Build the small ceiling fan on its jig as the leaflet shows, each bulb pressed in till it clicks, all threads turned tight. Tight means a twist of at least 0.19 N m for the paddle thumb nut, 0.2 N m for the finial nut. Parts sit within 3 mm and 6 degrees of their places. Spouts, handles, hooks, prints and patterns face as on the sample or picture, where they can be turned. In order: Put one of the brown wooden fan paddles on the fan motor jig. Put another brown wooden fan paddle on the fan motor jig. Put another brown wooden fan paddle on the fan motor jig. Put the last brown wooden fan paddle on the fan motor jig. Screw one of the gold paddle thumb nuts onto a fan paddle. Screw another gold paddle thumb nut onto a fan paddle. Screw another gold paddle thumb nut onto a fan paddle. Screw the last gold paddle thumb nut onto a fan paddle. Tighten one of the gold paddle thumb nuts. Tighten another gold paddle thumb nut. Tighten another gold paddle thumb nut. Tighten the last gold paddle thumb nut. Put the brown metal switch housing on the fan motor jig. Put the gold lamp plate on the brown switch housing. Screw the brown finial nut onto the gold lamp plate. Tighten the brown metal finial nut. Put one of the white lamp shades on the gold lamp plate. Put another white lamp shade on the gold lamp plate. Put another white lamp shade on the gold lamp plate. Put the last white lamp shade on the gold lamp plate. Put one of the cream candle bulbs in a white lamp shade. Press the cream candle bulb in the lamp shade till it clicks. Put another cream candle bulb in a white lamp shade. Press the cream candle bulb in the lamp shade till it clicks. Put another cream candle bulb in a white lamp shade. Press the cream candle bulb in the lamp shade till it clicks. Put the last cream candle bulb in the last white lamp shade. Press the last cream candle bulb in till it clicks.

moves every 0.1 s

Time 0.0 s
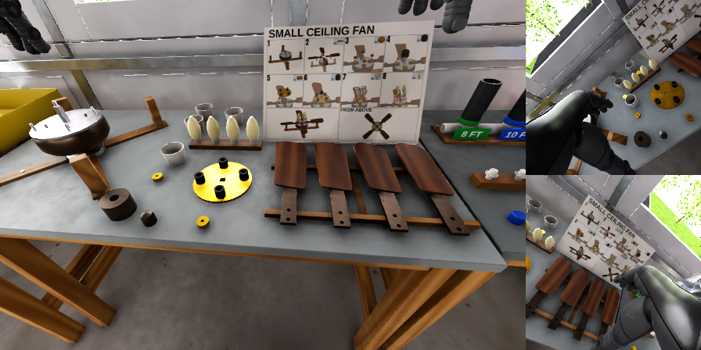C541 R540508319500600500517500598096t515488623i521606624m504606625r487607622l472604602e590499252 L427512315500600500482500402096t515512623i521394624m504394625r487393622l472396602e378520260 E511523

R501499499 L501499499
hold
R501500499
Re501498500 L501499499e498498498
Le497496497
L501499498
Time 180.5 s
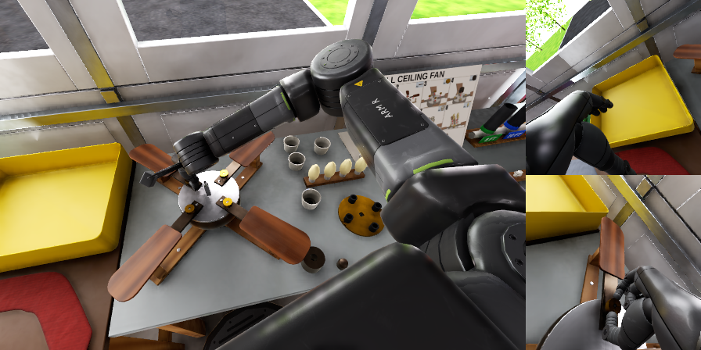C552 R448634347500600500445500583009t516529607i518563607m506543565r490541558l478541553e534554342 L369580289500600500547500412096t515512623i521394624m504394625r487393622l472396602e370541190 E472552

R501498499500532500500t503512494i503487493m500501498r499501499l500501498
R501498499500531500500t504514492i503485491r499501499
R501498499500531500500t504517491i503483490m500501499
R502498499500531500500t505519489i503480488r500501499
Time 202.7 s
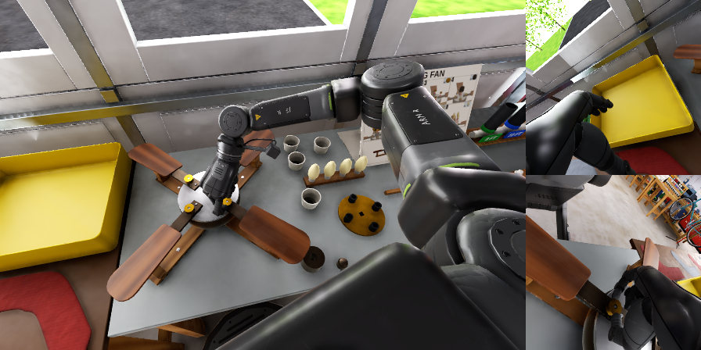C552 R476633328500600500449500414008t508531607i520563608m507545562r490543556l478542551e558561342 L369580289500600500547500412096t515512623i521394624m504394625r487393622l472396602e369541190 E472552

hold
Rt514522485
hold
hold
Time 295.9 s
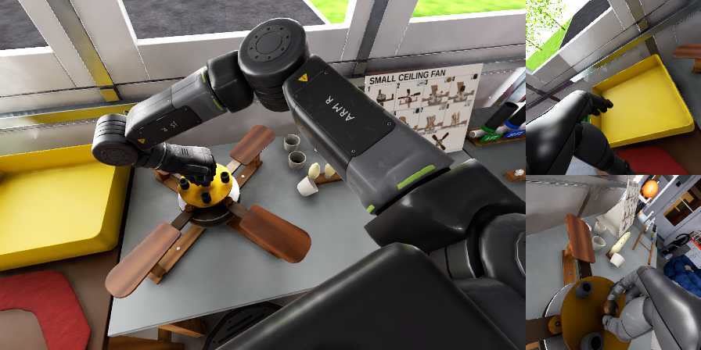C552 R463618337509600502597491524010t513529624i519562625m506545563r490541557l479540552e506543332 L370579289500600500547500412096t515512623i521394624m504394625r487393622l472396602e370541190 E472552

R501499501500563500500
R501499502500563500500
R501499502500563501500t509527490r500502499
R502499502500563501500
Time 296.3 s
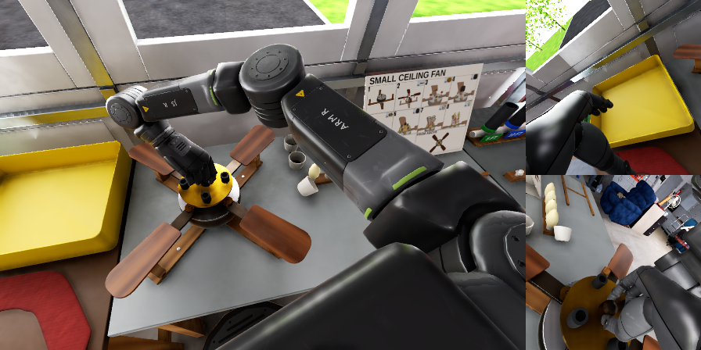C552 R463618337507600495582491444010t515528624i519562625m506545563r490543556l478541551e506551332 L370579289500600500547500412096t515512623i521394624m504394625r487393622l472396602e370541190 E472552

R502499502500563500500
R503499502500562500500e541502518
R503499501500563500500
R503499501500564501500e564501520
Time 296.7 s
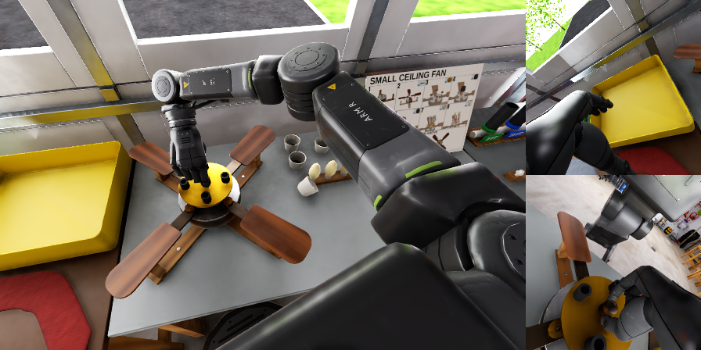C552 R463618337502600492514491401010t516528624i519562625m506545563r490543556l478541551e521553338 L370579289500600500547500412096t515512623i521394624m504394625r487393622l472396602e370541190 E472552

R503499501500562501500t509528490
R503499500500554501500
R503498500500544501500
R503499499499527501500
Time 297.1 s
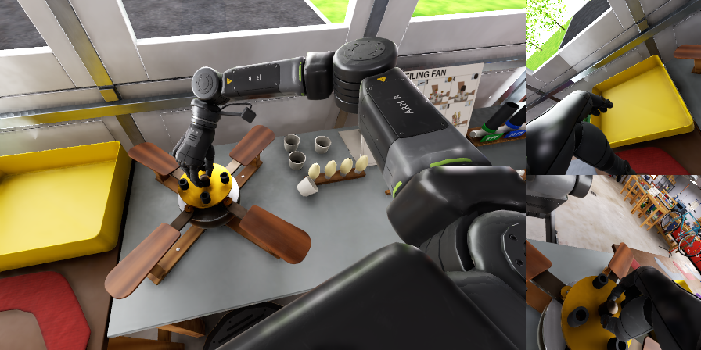C552 R462618337496600493450492414010t516529624i519562625m506545563r490543556l478541551e543552343 L370579289500600500547500412096t515512623i521394624m504394625r487393622l472396602e370541189 E472552

R502499499499512501500
hold
hold
hold
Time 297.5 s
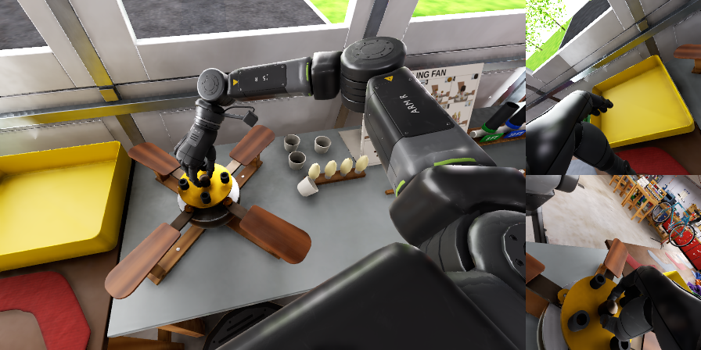C552 R462618337496600492445491417010t517528624i519562625m506545563r490543556l478541551e546552343 L369579289500600500547500412096t515512623i521394624m504394625r487393622l472396602e370541189 E472552

R502499499500500500500
hold
hold
hold
R502499499500499501500t505517495i500485495
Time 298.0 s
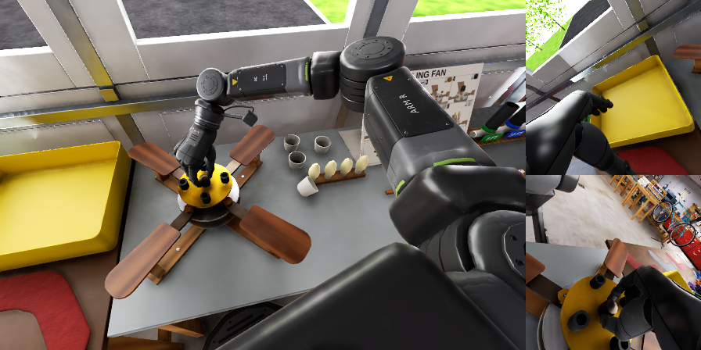C552 R462618337496600492445491417010t518528624i519562625m506545563r490543556l478541551e546552343 L369579289500600500547500412096t515512623i521394624m504394625r487393622l472396602e370541189 E472552

R503499499500498501500t501503499i500497499
R503499499500495501500t500499500i500501500
R502498499500491501500t500499500i501501500
R501497500500481501500t500498500i501501500
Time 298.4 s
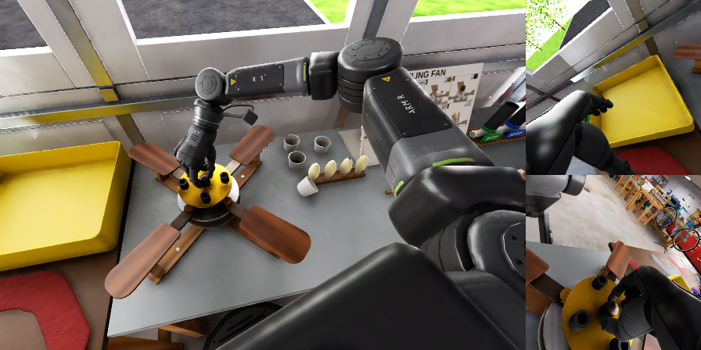C552 R462618337496600492451491413014t517526624i518564625m506545563r490543556l478541551e544553343 L369579289500600500547500412096t515512623i521394624m504394625r487393622l472396602e370541190 E472552

R501496500500469500500t500498500i501502500
R500497500500455500500t500497500i501503500
R500498500501445500500
R500499500500439500500t500498500i499501500m500499502r500499502l500499501
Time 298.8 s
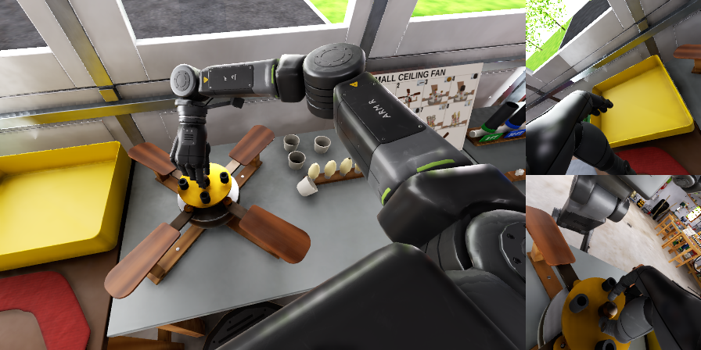C552 R462617337500600491503491400018t517523624i519567625m506545563r490543556l478541551e527554340 L369579289500600500547500412096t515512623i521394624m504394625r487393622l472396602e369541190 E472552

R501498500500438500500t499499500i498502500m500499506r500498504l500499503
R502498499500437500500t498500500i497502500m500498507r500496505
R502498500501436500500i497502500m500499507r500498506l501499505e461484481
R501499500501437500500m500500506r500500504e471478484
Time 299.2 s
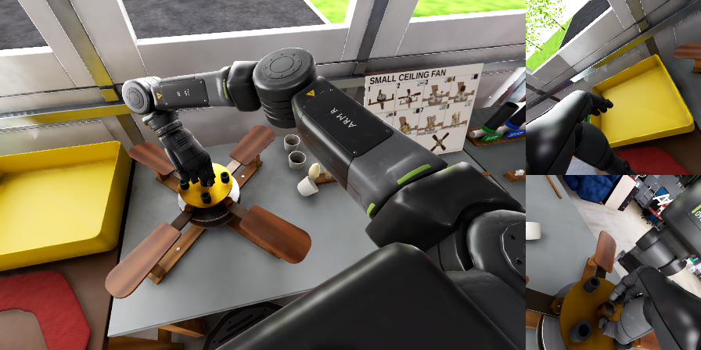C552 R463617337506600494576491436019t516523624i516569625m506543570r490540561l478540554e509552333 L370579289500600500547500412096t515512623i521394624m504394625r487393622l472396602e370541190 E472552

R501499501501437500500i499501500r500501503l500500503
R501500500500437500500r500500502l500500502
R502499500500437500500r500500502l500500502e501475498
R502499500500437500500m500500501r500500502
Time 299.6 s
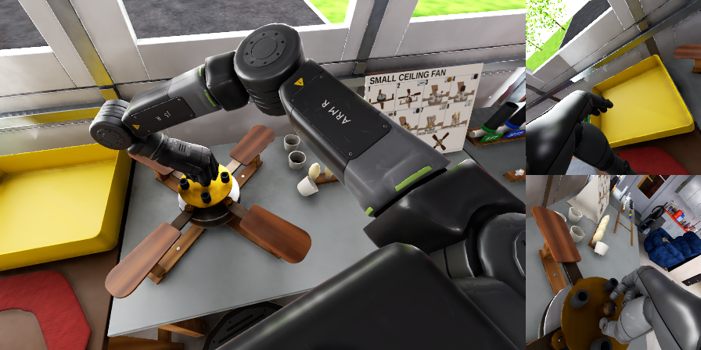C552 R463617338508600501598492515019t516523624i515570625m506543574r490540565l478540558e505543331 L370579289500600500547500412096t515512623i521394624m504394625r487393622l472396602e370541190 E472552

R502498500500438500500
R501499499500438500500l501500501e520479507
R501499499500438500500
R502499499500437500500e538491515
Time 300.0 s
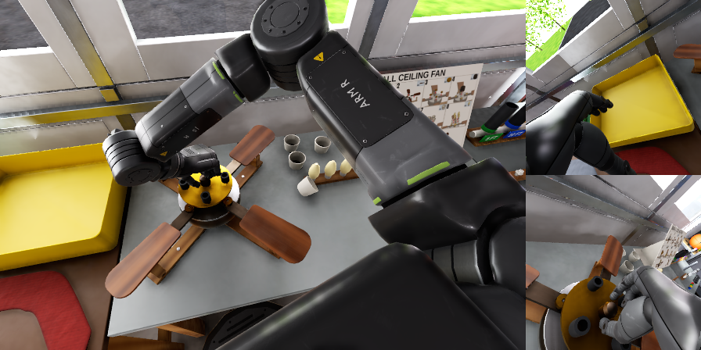C552 R463618338505600507554492584019t516523624i515570625m506543574r490541566l479539559e512534333 L370579289500600500547500412096t515512623i521394624m504394625r487393622l472396602e370541190 E472552

R502498500500438501500e548499518
R502499500500438501500
R501499500500438501500
R501499499500438500500
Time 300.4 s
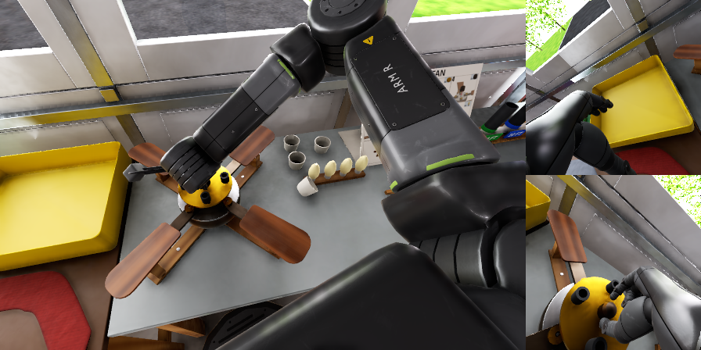C552 R462618338498600508473492596019t516523624i515570625m506543574r490541566l479540559e532532339 L369579289500600500547500412096t515512623i521394624m504394625r487393622l472396602e369541190 E472552

R501499499500440500500
R501501500500447501500e554504503
R502502501500457501500e543514502
R502502502500475501500
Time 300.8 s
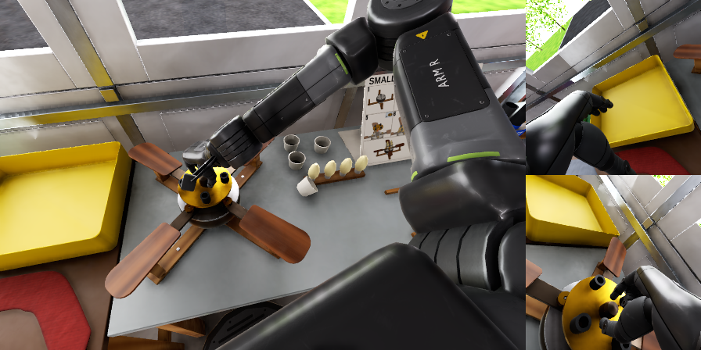C552 R462618337494600505416492554019t516523624i515570625m506543574r490541566l479540560e552532341 L369579289500600500547500412096t515512623i521394624m504394625r487393622l472396602e369541190 E472552

R501500502500490501500
hold
hold
hold
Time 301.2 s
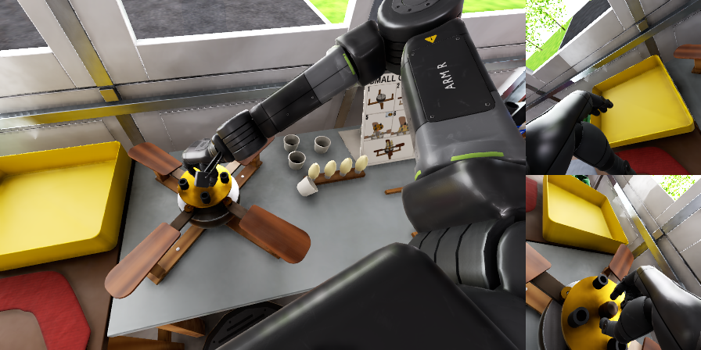C552 R462618337492600504411491546019t516523624i515570625m506543574r490541566l479540560e555533341 L369579289500600500547500412096t515512623i521394624m504394625r487393622l472396602e369541190 E472552

R501500500t500505500i500495500e502505501
Re503507501
R501500500499501500500t500505500i500495500e503508501
R501499500500502500500t500501500i500499500e505509502
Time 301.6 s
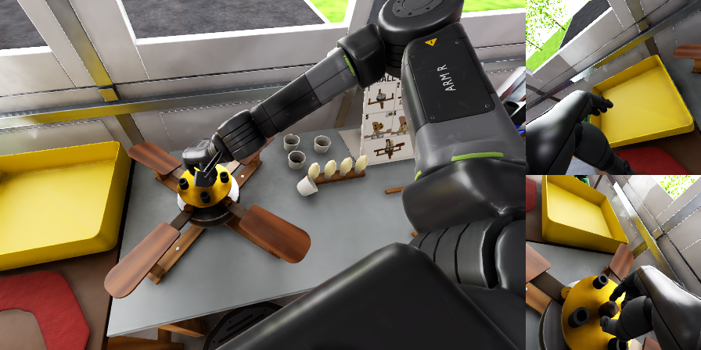C552 R462618337492600504412492546014t516526625i515566625m506543574r490541566l479540560e555535341 L369579289500600500547500412096t515512623i521394624m504394625r487393622l472396602e369541190 E472552

R501499500500505500500t500508498i501493498m500500499r500500499l500500499e502508502
R501499500500510500500t501517495i502484495m500500497r500500497l500500497e498507502
R501500500500522500500t502524492i503478492
R500499500500534500500t502524492i503479492m500500497r500500497
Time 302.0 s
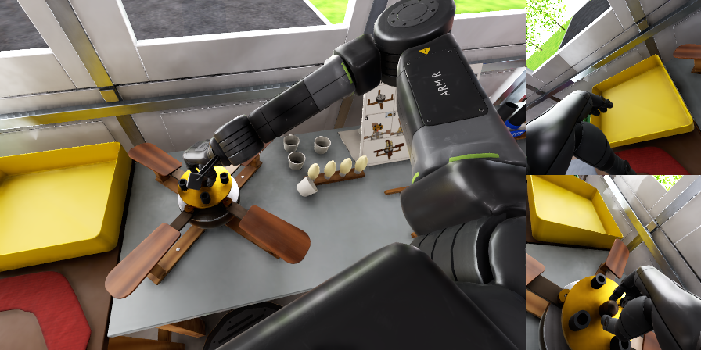C552 R462619338493600505419492558010t515528624i516563625m507543572r490540564l479540557e554539342 L369579289500600500547500412096t515512623i521394624m504394625r487393622l472396602e369541190 E472552

R500499500500548500500m500500497r500500497l500500498e459512503
R500499501501556500500t503525491i504478491m500500497l501500498
R500499501501561500500t503526490m500500497r500500497l501501498e436508495
R501499501501562500500t504526490m500500497r500500497l500501498
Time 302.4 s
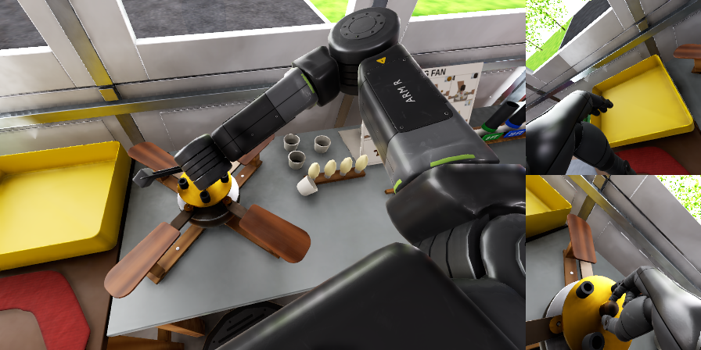C552 R462618338498600507476492597010t514528624i516562624m507544568r490540561l479540555e536543342 L369579289500600500547500412096t515512623i521394624m504394625r487393622l472396602e369541190 E472552

R501499501501563500500i504477491m500500497l500500498e443513488
R501499500500563499500m500500497r500501497l500500498e445506484
R501499500500562499500e449492481
R502499501500562499500m500501498l500501498e455486479 Le500500498
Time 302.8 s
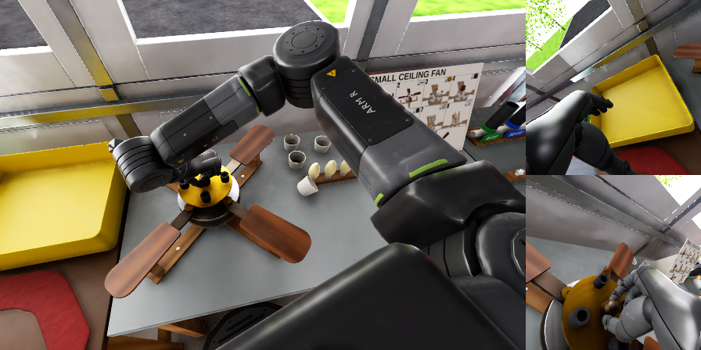C552 R463618338505600507555492583009t514529624i516563625m507544565r491541557l479540552e516545337 L370579289500600500547500412096t515512623i521394624m504394625r487393622l472396602e370541190 E472552

R502499501500563499500e462489480 Le500500499
R501499501500562500500t505525491m500501498r499501499
R501499500500562500500
R502499500500563500500e492521497
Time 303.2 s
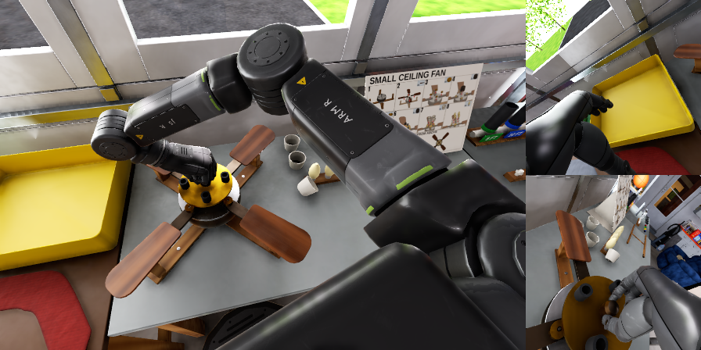C552 R463618338509600501599491513010t514529624i516563625m507545563r490542556l478541551e506546331 L370579289500600500547500412096t515512623i521394624m504394625r487393622l472396602e370541191 E472552

R502499500500561500500
R501499500501561500500
R502499500500562500500
R502499500500562500500
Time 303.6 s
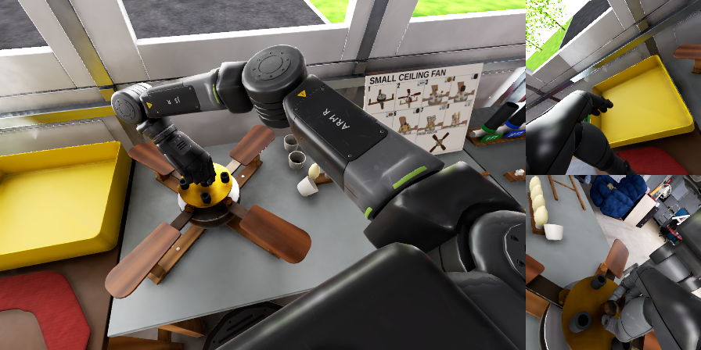C552 R463619337507600494576491436010t515529624i516563625m507545562r490542556l478541551e508552333 L370579289500600500547500412096t515512623i521394624m504394625r487393622l472396602e370541190 E472552

R502499500500562500500
R502499499500561500500
R502499499500562500500
R501499499500561500500
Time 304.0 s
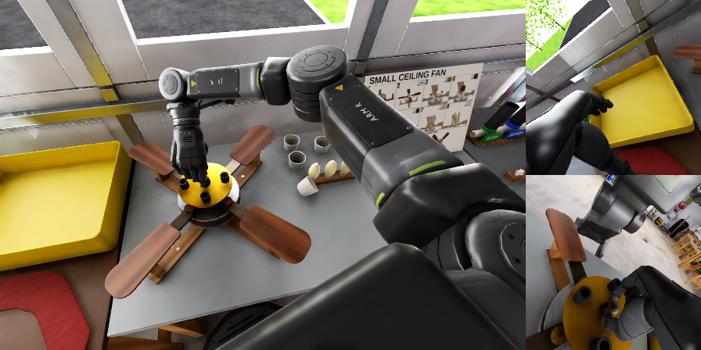C552 R463619337501600491503491400010t515529624i516563625m507545562r490542556l478541551e527554340 L370579289500600500547500412096t515512623i521394624m504394625r487393622l472396602e370541190 E472552

R501499499500553501500
R501499499500542501500
R501499499500525501500t506525491r500501499l500501500
R501499499500511500500
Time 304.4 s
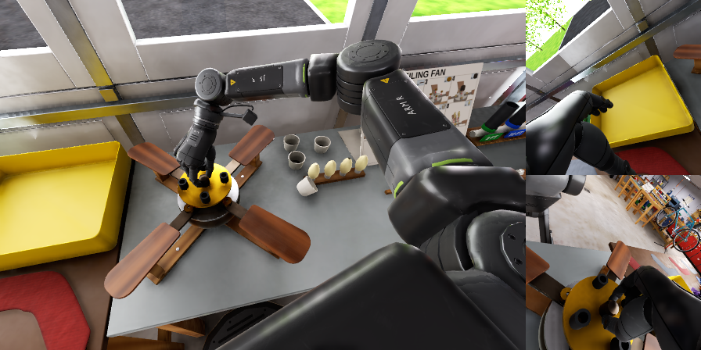C552 R462619337496600492448491415010t515529624i516563625m507545562r490542556l478541551e545553343 L369579289500600500547500412096t515512623i521394624m504394625r487393622l472396602e369541190 E472552

hold
R501499499
hold
hold
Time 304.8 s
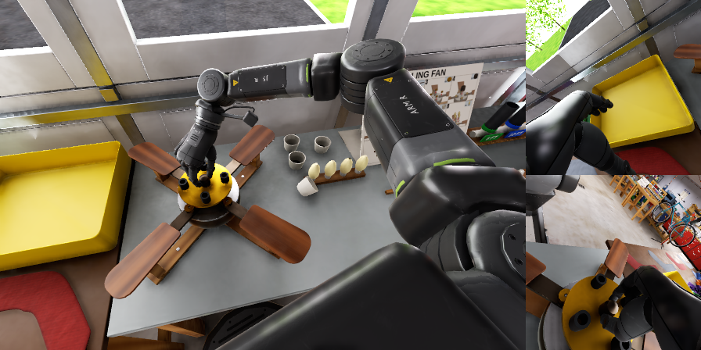C552 R462619337496600492446491417010t517529624i516563625m507545562r490543556l478542551e546553343 L369579289500600500547500412096t515512623i521394624m504394625r487393622l472396602e370541190 E472552

hold
R502499498
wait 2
R502499499500499500500t502520494i503483494
R502499499500497500500t501507498i501494498
R502498498500494501500t500499500i500501500
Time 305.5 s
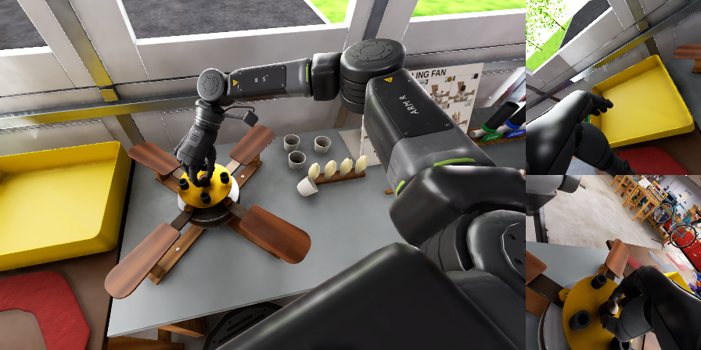C552 R462618337496600492447491416011t517528624i516563625m507545562r490543556l478542551e546553343 L369579289500600500547500412096t515512623i521394624m504394625r487393622l472396602e370541190 E472552

R502498498500490501500t500499500
R502497499500480500500t500499500i500502500
R501496500500469500500t500499500i500502500
R500496500500455500500t500497500i500503500
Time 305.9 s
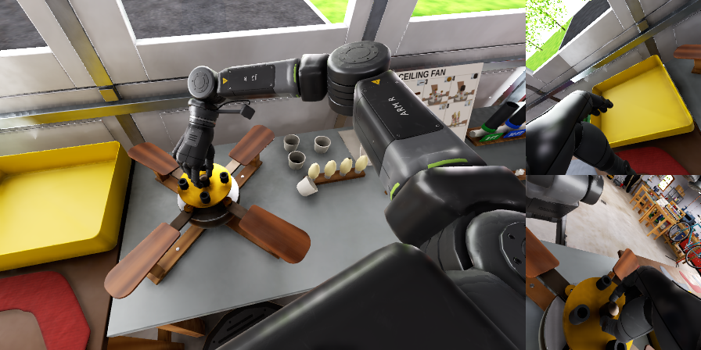C552 R462618337497600492469491405015t517525624i516566625m507545562r490543556l478542551e538554342 L369579289500600500547500412096t515512623i521394624m504394625r487393622l472396602e369541190 E472552

R500498500500445500500
R500499499500439500500i500501500
R501499499500437500500i500501500m500499505r500499502l500500502
R502499499501437500500t499500500i499502500m500498507r500498506l501498505
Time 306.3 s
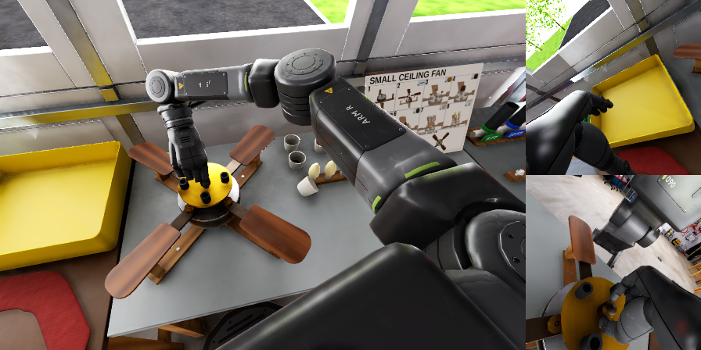C552 R463618337503600491545491411018t516523624i516568625m507544563r490543556l478542551e516555337 L369579289500600500547500412096t515512623i521394624m504394625r487393622l472396602e370541190 E472552

R502498500501438500500m500498508r500499504l501497505e461484482
R502498500501437499500m499500506r500499507l501498505e471477484
R502498501501437499500m499501504l500500503
R501500500501437500500m500500502r500499504l500500502
